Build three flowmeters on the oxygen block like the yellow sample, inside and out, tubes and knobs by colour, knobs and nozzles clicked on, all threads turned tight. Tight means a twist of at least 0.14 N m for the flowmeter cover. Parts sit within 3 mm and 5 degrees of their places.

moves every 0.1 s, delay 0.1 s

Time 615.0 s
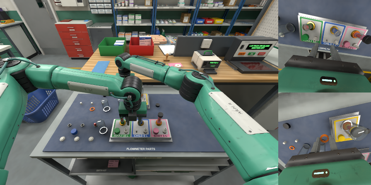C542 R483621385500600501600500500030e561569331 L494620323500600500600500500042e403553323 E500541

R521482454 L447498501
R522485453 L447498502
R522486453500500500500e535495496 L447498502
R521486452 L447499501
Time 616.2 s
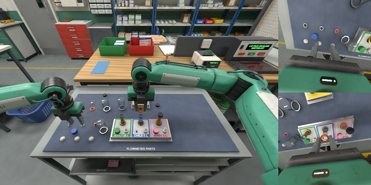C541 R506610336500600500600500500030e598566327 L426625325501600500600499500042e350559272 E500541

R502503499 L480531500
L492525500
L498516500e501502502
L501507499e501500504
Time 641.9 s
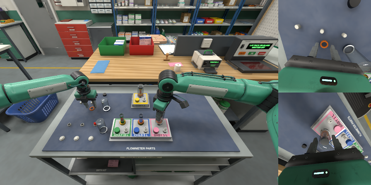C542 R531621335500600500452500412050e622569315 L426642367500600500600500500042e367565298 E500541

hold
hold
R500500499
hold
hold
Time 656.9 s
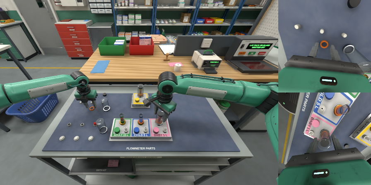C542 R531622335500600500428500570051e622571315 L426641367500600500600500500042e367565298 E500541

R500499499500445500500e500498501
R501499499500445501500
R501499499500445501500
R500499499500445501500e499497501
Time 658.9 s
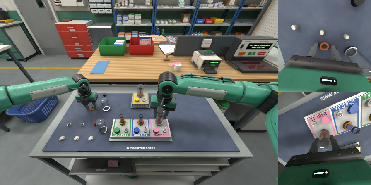C541 R531623335499600500404499527040e622571315 L426646367500600500600500500046e367567298 E500541

R501500499499556498500
R500500499499556498500
R500500499499556499500
R500500499499556499500e499501501
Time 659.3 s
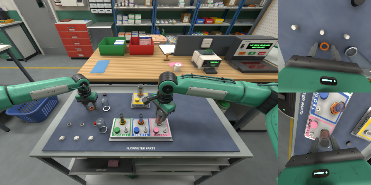C541 R531622335499600501455499589040e622571315 L426645367500600500600500500046e367567298 E500541

R501500499499556499500
R501500499498556499500
R501500499498556499500
R500500499498556499500e497501502
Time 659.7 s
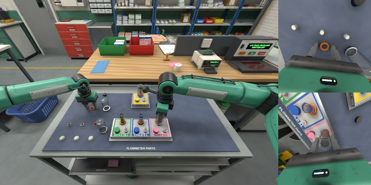C541 R531623335499600501536499593040e622572315 L426646367500600500600500500046e367567298 E500541

R500500499498556499500
R500500499499556499500
R500500499499556500500
R500500499499556500500
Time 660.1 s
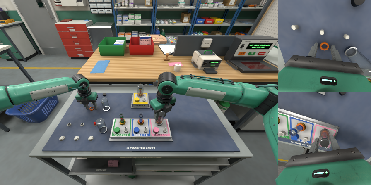C541 R531623335500600501593500536040e622573315 L426646367500600500600500500046e367567298 E500541

R500500499499555499500e499501501
R501500499499550499500
R501500499499543500500
R501500499499537499500
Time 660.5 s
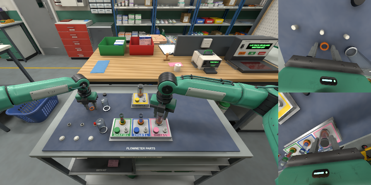C541 R531623335500600501591501459040e622574315 L426646367500600500600500500046e367567298 E500541

R501500499499532499500
R501500499499526500500
R501500499499520499500
R500500498500512499500
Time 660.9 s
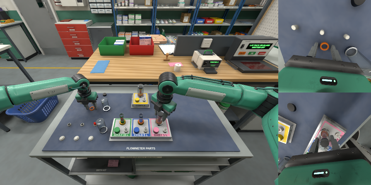C542 R531623335499600500563501422039e622576314 L426646367500600500600500500046e367567298 E500541

hold
hold
hold
hold
hold
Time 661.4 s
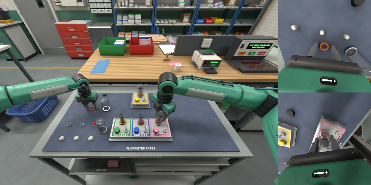C542 R531623335499600501556501417039e622576314 L426646367500600500600500500046e367567298 E500541

hold
L499499499
hold
hold
hold
R500499499500500500500
hold
hold
L501499499
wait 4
R500499499500500500513 L500499499499501500474
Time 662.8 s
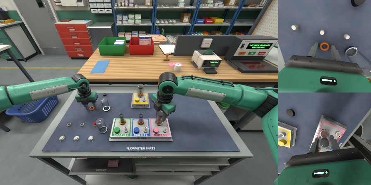C542 R531623335499600501556501417039e622576314 L426646367500600500600500500046e367567298 E500541

hold
L500499499500500501500
hold
R501499499 L501498499
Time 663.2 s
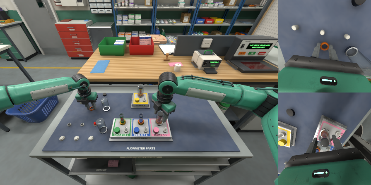C542 R531623335499600501556501417052e622576315 L426646367500600500600500499030e367567298 E500541

R501495499500501500500 L501492499
R500490498499501499500 L501483499
R500482498499499499500 L503470497
R500476499500496500500 L507460494
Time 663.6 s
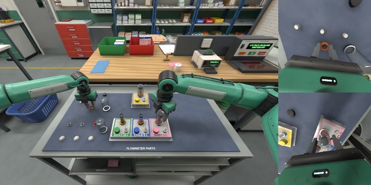C542 R531620335500600500555500417052e622575315 L426641367499600500600501499030e367566298 E500541

R501475500501492501500 L515455490
R501479502500489501500 L523456486500500500500
R502486510500486500500 L531462481
R503496517500485500500 L536469478e511484510
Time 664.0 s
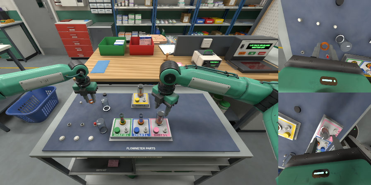C541 R531611336500600500566500425052e621570316 L434623362500600500600500500030e367560298 E500541

R503505525500484500500 L541477476
R504511531500483500500e495504503 L543482475
R505516534500483500500e495503503 L544485474
R505518534500483500500 L544488474
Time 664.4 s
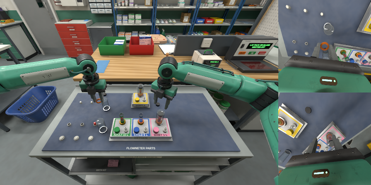C542 R532613348500600500582500443052e619571317 L451613352499600500600501500030e372553302 E500541

R504519534501482501500 L545489473
R504519534501482501500 L544488474
R504520533501483500500 L542489475
R504521531501483500500 L537493477
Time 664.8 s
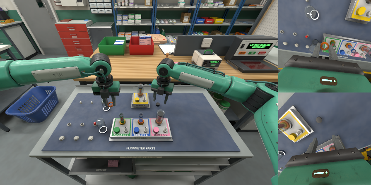C542 R534621363500600499594500466052e616573318 L470608341499600500600501500030e381550310 E500541

R503523526501484500500 L527503483500500499500e520499513
R502524521500485500500 L518512489e513503509
R501523513500486500500 L508514494
R500519506501488500500 L502511497
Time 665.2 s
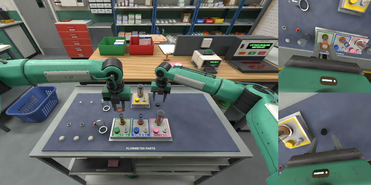C542 R535632375500600499599500489052e611577320 L480611335500600499600500500030e390549316 E500541

R500513501501492500500 L499506499
R500507500501496500500
R500503499
hold
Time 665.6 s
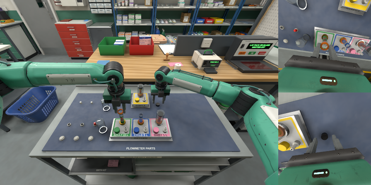C542 R535637376500600500600500500052e610580320 L480613335500600499600500500030e390551316 E500541

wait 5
R500498499
hold
hold
L500500499
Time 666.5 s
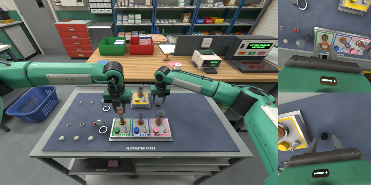C542 R535637376500600500600500500052e610580320 L480613335500600499600500500030e390551316 E500541

L500505499
L500511500
L501513500
L501513500501500500500
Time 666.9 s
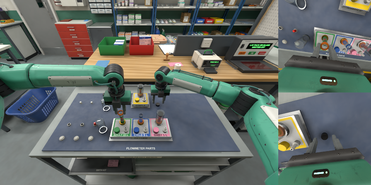C542 R535637376500600500600500500052e610580320 L480617335500600499600500500030e390552317 E500541

L500519499
L500526499
L500530499
L500530500
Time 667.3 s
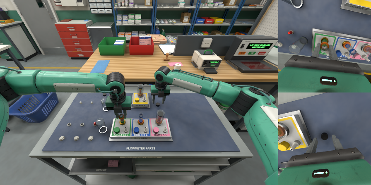C542 R535637376500600500600500500052e610580321 L481626336500600500600500499030e391557318 E500541

L500523499
L500513499
L500505499
L500501499
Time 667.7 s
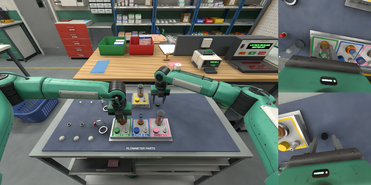C542 R535637376500600500600500500052e610580320 L480635335500600500600500500030e391562318 E500541

Le502497501
hold
hold
L500499499
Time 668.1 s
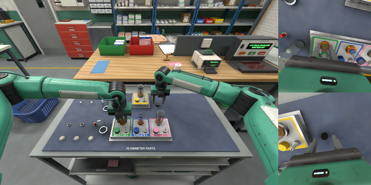C541 R535637376500600500600500500052e610580321 L480635336500600500600500500030e392562318 E500541

hold
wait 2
L500499499500500500516
hold
hold
